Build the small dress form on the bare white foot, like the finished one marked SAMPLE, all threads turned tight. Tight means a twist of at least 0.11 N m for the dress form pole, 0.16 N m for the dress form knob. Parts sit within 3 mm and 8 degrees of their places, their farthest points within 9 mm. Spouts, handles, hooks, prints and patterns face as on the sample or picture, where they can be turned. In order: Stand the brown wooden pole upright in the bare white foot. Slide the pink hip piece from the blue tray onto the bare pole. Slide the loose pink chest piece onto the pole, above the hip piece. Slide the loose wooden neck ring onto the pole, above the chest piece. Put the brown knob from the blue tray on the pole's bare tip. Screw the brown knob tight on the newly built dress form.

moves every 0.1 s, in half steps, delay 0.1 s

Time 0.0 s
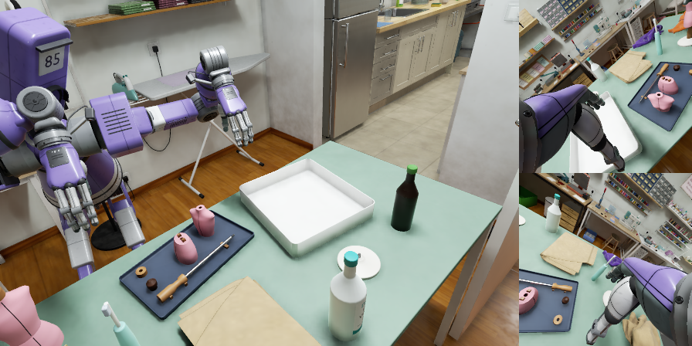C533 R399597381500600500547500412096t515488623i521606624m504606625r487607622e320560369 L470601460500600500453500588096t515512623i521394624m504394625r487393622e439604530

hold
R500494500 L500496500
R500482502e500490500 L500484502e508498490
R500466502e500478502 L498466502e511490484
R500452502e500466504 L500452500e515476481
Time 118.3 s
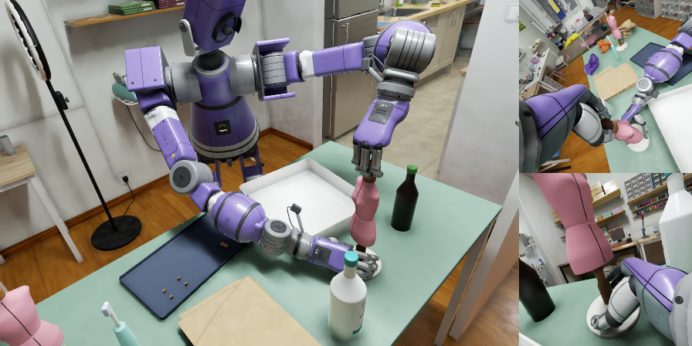C533 R549655388578553534553475419064t516508624i521587625m504587625r488588622e441618432 L548588387512598512569482570019t515470624i521436625m504437625r488441622e575553465

L500502502500618500500e458490434
L500502502502618500500
L502502504502618498500
L502502504502610498500e450494446
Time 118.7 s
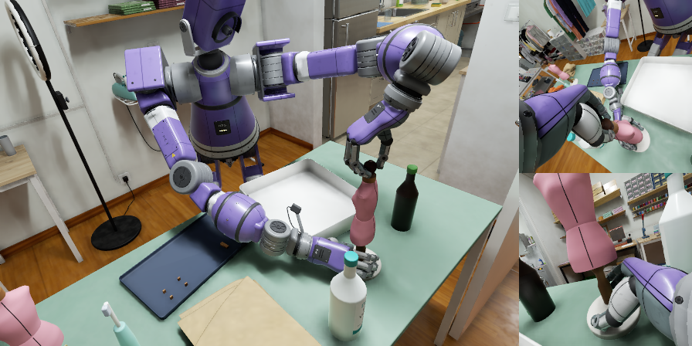C533 R549655388578553535553475419064t516508624i521587625m504587625r487588621e441617432 L548588387517599497598483486019t515471624i521436625m504437625r488441622e567552453

Rt481497497 L504502502502604498500e450484452
Rr500499501 L504502500502602498500e449462464
L504502500500604498500e449438476
L506500502500592498500e458440488
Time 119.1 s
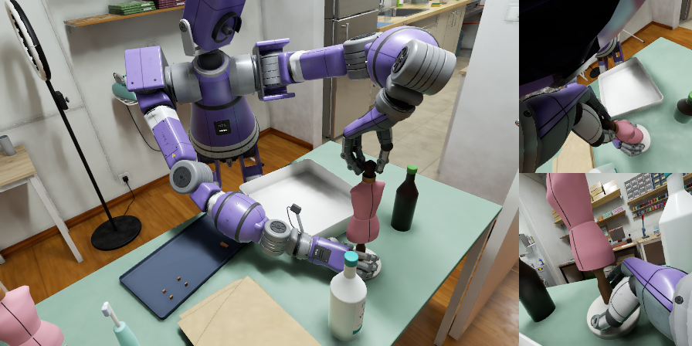C533 R549655388578553534553475419064t516508624i521587625m504587625r487588621e441617432 L548589386510599486564483425018t516471624i521437625m504438625r488441622e558549443

L506500502502570496500e468458493
Rt481497498 L506500500502542496500t499496499i500501500m500501500
L504500500502520498500t500499500i500501500m500501500
Lt500501500i500499500m500499500r500499500
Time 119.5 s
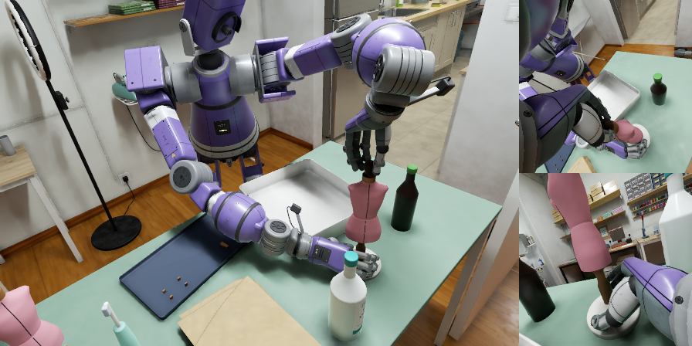C533 R549655388578553534553475419064t516508624i521587625m504587625r487587622e441617432 L548589386504598483525482405019t516471625i521437625m504438625r488441622e551540441

Lt500502500i500498500m500498500r500498500
L504500500500500498500t500502500i500497500m500497500r500497500
Lt500502500i500497500m500497500r500496500
Lt500503500m500497500r500496500
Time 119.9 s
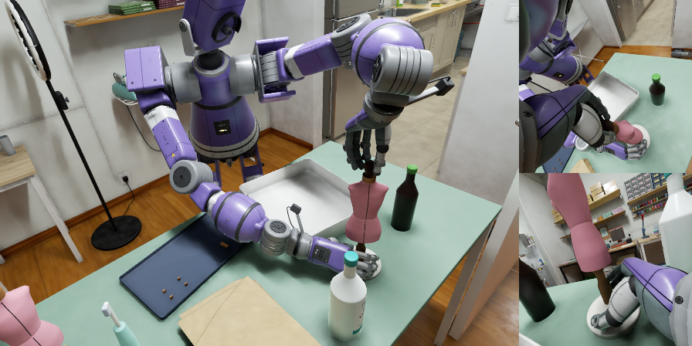C533 R549655388578553534553475419064t516508624i521587625m504587625r487588622e441617432 L548588387504598483525483405024t516474625i521434625m504436625r488439622e551540441

L502502498
Rt481496497 Lt500501500i500499500m500497500r500496500
Lt499500500i500498500r500494500
Rr500499499 L502502498500494500500m500498500
